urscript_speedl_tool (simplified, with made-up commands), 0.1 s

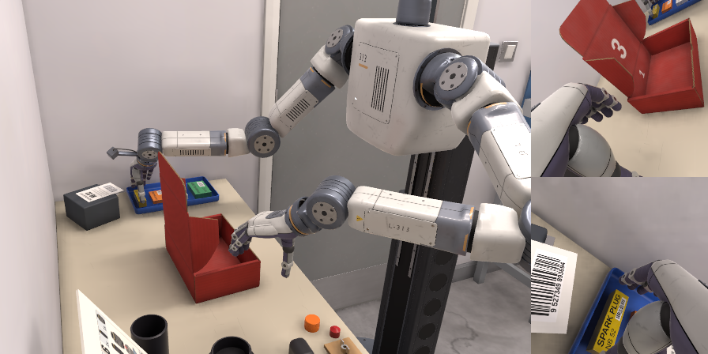R -375 671 1347, -5 100 -2, -42 -1 91, 96, tips 15 -12 123, 21 103 125, 4 106 125, -12 106 122, -28 104 102. L 18 528 785, -15 98 10, 82 17 -55, 86, tips 15 4 125, 21 -97 125, 4 -97 125, -12 -98 122, -28 -98 106. Base. Camera 710, 2 41 91, 100 -4 0

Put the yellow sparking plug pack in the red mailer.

right: speedl(in_tool([0.003, -0.002, 0.029, 0.00, 0.00, 0.00]), a=5)
right: rq_move(0)
right: set_thumb([0.000, 0.000, 0.000])
right: set_index([0.000, 0.000, 0.000])
right: set_middle([0.000, 0.000, 0.000])
right: set_ring([0.000, 0.000, 0.000])
right: set_little([0.000, 0.000, 0.000])
left: speedl(in_tool([0.000, 0.000, 0.000, 0.00, 0.00, 0.00]), a=5)
left: rq_move(27)
left: set_thumb([0.000, 0.000, 0.000])
left: set_index([0.000, 0.000, 0.000])
left: set_middle([0.000, 0.000, 0.000])
left: set_ring([0.000, 0.000, 0.000])
left: set_little([0.000, 0.000, 0.000])
set_base([0.000, 0.000, 0.00])
